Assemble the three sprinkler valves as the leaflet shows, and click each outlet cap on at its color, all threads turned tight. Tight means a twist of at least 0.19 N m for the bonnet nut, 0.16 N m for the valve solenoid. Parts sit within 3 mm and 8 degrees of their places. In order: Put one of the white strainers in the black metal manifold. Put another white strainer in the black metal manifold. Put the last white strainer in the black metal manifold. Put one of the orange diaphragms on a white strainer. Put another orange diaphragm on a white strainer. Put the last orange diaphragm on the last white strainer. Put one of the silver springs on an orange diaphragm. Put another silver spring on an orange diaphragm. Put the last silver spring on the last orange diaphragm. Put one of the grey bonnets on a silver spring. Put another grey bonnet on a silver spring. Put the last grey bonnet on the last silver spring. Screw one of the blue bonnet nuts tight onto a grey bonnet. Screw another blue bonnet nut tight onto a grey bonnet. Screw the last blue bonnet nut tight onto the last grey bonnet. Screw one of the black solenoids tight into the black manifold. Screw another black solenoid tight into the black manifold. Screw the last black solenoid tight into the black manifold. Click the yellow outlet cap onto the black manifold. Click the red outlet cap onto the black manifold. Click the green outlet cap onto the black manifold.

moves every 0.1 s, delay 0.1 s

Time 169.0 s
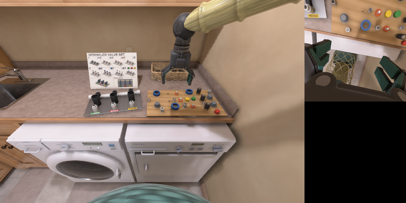C540 R530571372500600500599500490112e606473288

hold
B500500502
B500500507
B500500514
R499500500 B500500522
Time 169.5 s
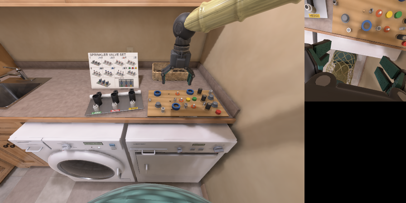C540 R530571372500600501599500490112e606473288

R498500500 B500500529
B500500535
B500500542
B500500548
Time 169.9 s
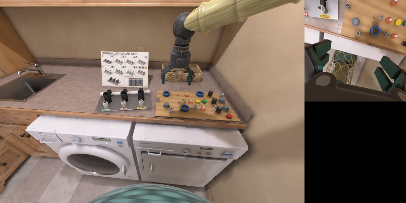C540 R530571372500600500599500490112e607473287

R499500501 B500500554
B500500559
R498500500 B500500564
B500500569
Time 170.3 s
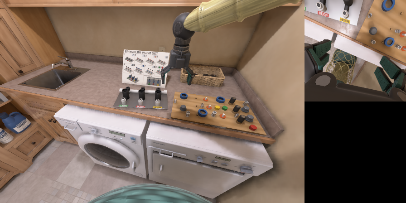C540 R530571373500600500599500490112e607473286

B500500573
B500500576
B500500579
B500500582
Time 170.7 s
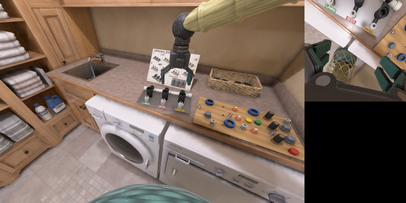C540 R530571373500600500599500490112e607473285

B500500584
B500500584
B500500584
B500500585
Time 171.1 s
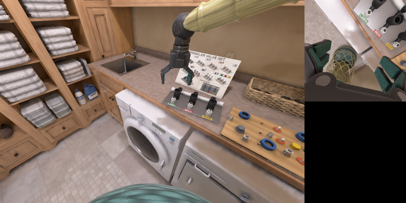C540 R530571373500600500599500490112e605473288

B500500584
B500500582
B500500580
B500500578
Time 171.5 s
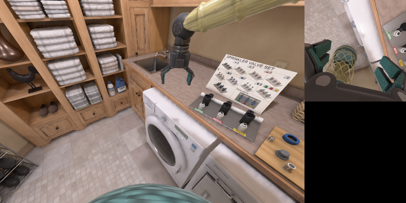C540 R530571373500600500599500490112e605473288

B500500575
B500500571
B500500566
B500500561
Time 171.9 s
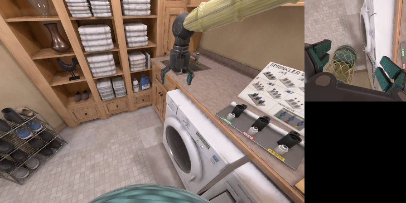C540 R530571373500600500599500490112e605473288

B500500556
B500500551
B500500545
B500500538
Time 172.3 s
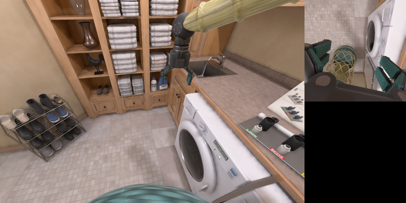C540 R530571373500600500599500490112e605473288

R501499499 B500500532
B500500525
R501500500 B500500517
R501500500 B500500510
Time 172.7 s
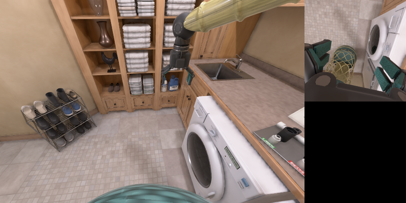C540 R530571372500600500599500490112e606473287

B502500504
B511500501
B525500499
B539500499
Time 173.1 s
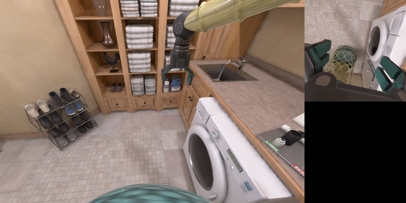C540 R530570373500600501599500490112e606473289

B548500500
B552500500
B550500499
B542500500
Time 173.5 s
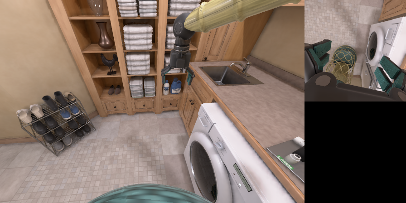C540 R530571372500600500599500490112e606473285

B529500500
B514500500
B504500496
B501500489
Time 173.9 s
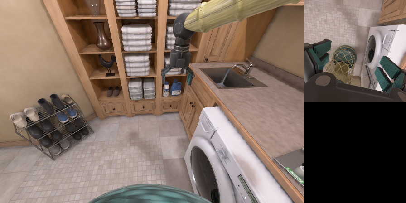C540 R530571373500600500599500490112e606473288

B500500481
B500500473
R502501500 B499500464
B499500456
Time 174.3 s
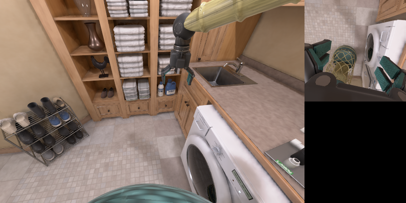C540 R530571372500600500599500490112e605473289

B500500449
B500500442
B499500436
R501499498 B500500431
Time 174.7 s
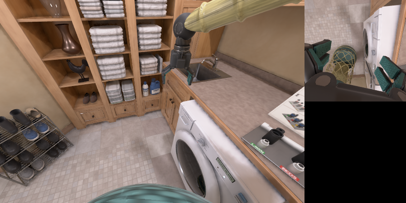C540 R531571372500600500599500490112e604473290

B500500427
B500500423
B500500420
B500500418
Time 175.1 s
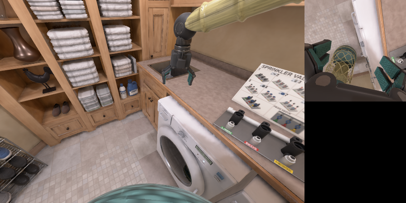C540 R531571372500600500599500490112e606473288

B500500417
B500500417
B500500418
B500500419
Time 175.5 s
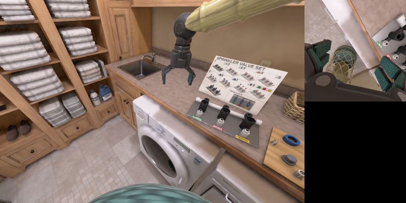C540 R531571372500600500599500490112e604473291

B500500422
B500500425
B500500430
B500500435
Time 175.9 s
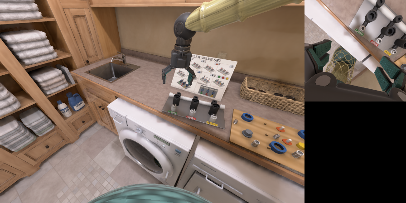C540 R531571372500600500599500490112e606473288

B500500440
B500500446
R499500500 B500500454
R498500501 B500500462
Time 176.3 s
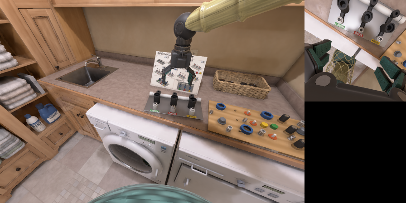C540 R531571372500600500599500490112e605473290

B500500469
B500500477
R499500500 B500500486
R498500500
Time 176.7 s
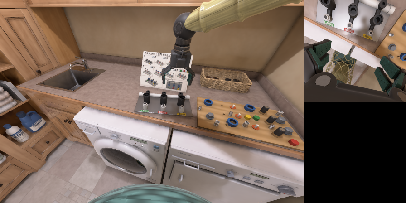C540 R530571372500600500599500490112e606473289

hold
hold
hold
hold
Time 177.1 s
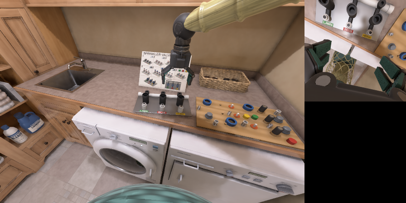C540 R530571372500600500599500490112e606473288

R503494499500501500500
R508489498500504500460
R521491496500509500460
R535498494500513500460e518499481
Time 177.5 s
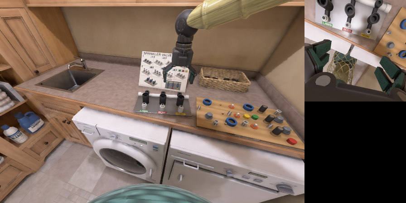C540 R535568372500600501599500483112e608472284

R546506492499517500500e524501478
R551512491499520500500e523502476
R552515491500520499460e521502476
R551516491500520499460e520502478
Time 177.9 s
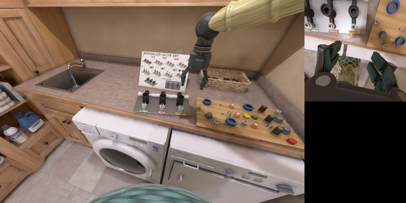C540 R553571368499600500592501460072e616472277

R550517491500520499464e518502479
R551518491500520499500e517503480
R552519491500520499500e516504481
R551519491500520499500e515504482
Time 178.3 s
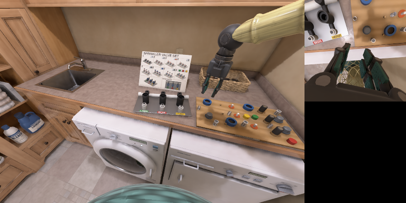C540 R575579364499600500576501434036e625474267

R550519491500520499500e513504484
R550520492500519499500e511504486
R549521492500519499500e510504488
R549522492499520499500e509504489
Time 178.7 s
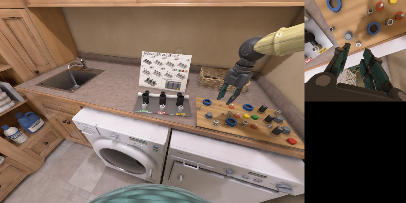C540 R597588361499600500553501415036e632477260

R549522492500520499500e509505491
R549522492500519499500e509505492
R548522492500518499500e508505495
R545523493500517499500e507506498
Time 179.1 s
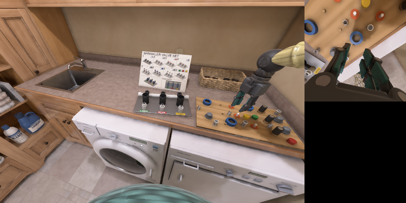C540 R618598357499600500527500404036e637479255

R538523494500515499500e506506501
R531522495500512499500e505506503
R522520497500509499500e504505505
R515518498500506499500e503504507
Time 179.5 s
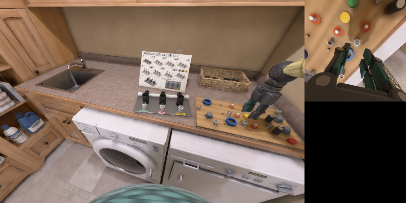C540 R635609354499600500505500400036e641483255

R508514498500503499500e501502506
R502509499e500502505
R500504499e499501502
Re499500501
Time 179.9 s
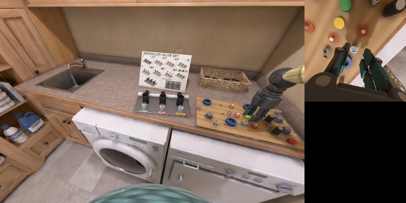C540 R637614353500600500502500400036e642484257

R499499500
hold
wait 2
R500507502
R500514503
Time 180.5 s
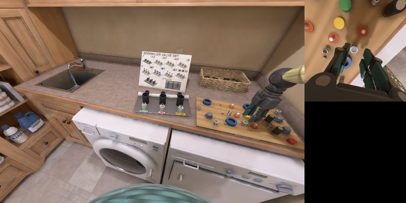C540 R637614354500600500502500400036e642485258

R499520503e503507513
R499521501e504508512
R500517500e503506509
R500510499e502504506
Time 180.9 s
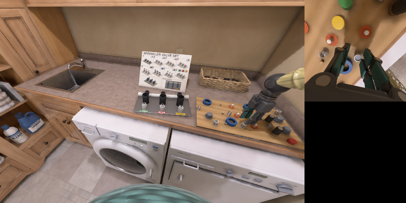C540 R637621355500600500502500400036e643487262

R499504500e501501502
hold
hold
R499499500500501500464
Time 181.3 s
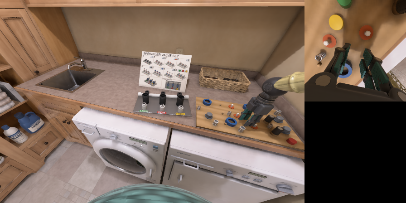C540 R637624355500600500502500400036e643488264

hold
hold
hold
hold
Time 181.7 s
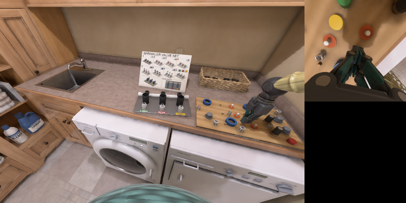C540 R637624355500600500501500400000e643488264

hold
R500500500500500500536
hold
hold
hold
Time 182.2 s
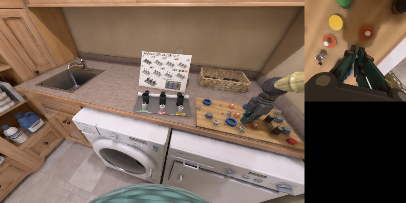C540 R638624355500600500501500400017e643488264

hold
hold
R499495499
R499488499
R499482500e498495490
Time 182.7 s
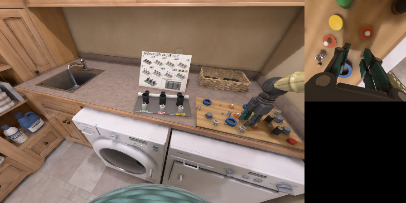C540 R637624354500600500501500400036e643488263

R499478500e499495488
R499480500e498495489
R500485500e498496493
R500492500e499498497
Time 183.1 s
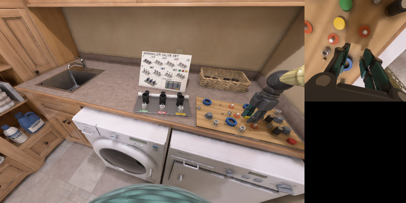C540 R637615355500600500501500400036e642485258

Re500499499
hold
R499500500
hold
hold
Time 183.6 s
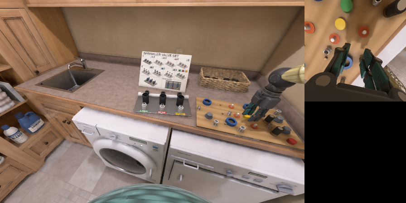C540 R637614355500600500501500400036e642485258

hold
R499499500
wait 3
R499497499
R499495499
R499499500
R500505500
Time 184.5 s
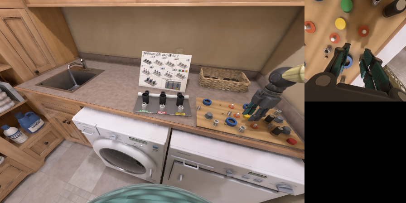C540 R637613354500600500501500400036e641484257

R500511500
R500514500e503505507
R499512500e503505506
R499507500e502503503
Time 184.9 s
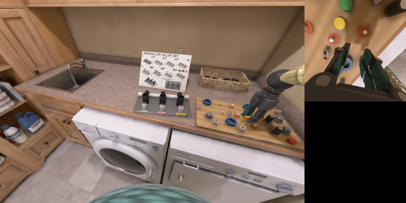C540 R637617354500600500501500400036e642485260

hold
hold
hold
R500500500
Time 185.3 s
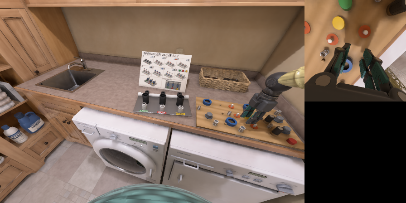C540 R637618354500600500501500400036e642486261

hold
hold
R498494499
R496488497
R491488491
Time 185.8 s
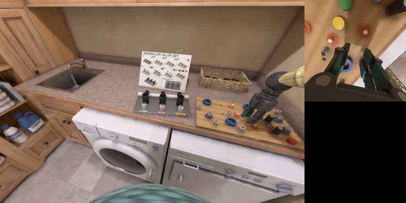C540 R637617354500600500501500400036e642486260

R486493486
R482497483e494491490
R481500483e494492491
R484505485e495495496
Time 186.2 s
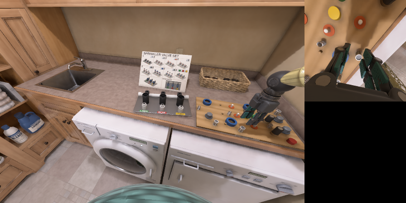C540 R631615348500600500501500400036e640482256

R489509490e497498501
R494509495e499501504
R498508498e501502504
Re501502502
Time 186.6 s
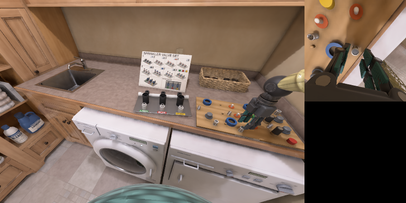C540 R627618344500600500501500400036e638480256

hold
hold
hold
R499504500
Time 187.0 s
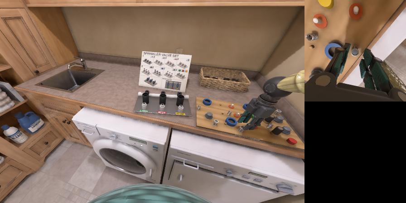C540 R627618344500600500501500400036e638480256

R499509500
R499511500
R499510500e502503507
R499508500e502503505
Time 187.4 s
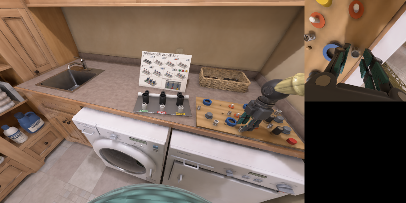C540 R627622344500600500501500400036e638481258

R500505500e501502504
R500502500e500501502
hold
R499500500500500499464
